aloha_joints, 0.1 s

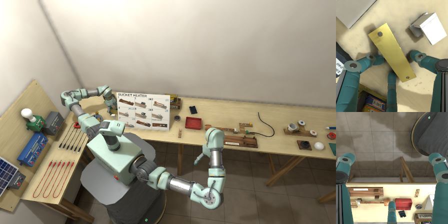R joints 154 76 -124 112 -123 144 69, 330 -437 256, 0 0 -100, 0 100 0, 142, tips 0 -82 147, 71 41 147, -71 41 147. L joints -26 98 12 110 -114 88 -159, 354 503 16, 0 0 -100, -91 -42 0, 51, tips 0 47 146, 23 -13 146, -23 -13 146. Torso joints 264. Base. Camera -201 -574 1300, 50 40 -77, 61 -79 -2
[-0.459, 1.714, 0.213, 1.921, -1.986, 1.533, -2.768, 0.36, 0.000, 0.047, 0.146, 0.023, -0.013, 0.146, -0.023, -0.013, 0.146, 2.683, 1.329, -2.161, 1.955, -2.154, 2.522, 1.199, 1.00, 0.000, -0.082, 0.147, 0.071, 0.041, 0.147, -0.071, 0.041, 0.147, 0.264, 0.000, 0.000, 0.000]

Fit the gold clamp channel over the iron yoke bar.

[-0.466, 1.715, 0.215, 1.922, -1.985, 1.525, -2.762, 0.36, 0.000, 0.047, 0.146, 0.023, -0.013, 0.146, -0.023, -0.013, 0.146, 2.683, 1.329, -2.161, 1.955, -2.154, 2.522, 1.198, 1.00, 0.000, -0.082, 0.147, 0.071, 0.041, 0.147, -0.071, 0.041, 0.147, 0.264, 0.000, 0.000, 0.000]
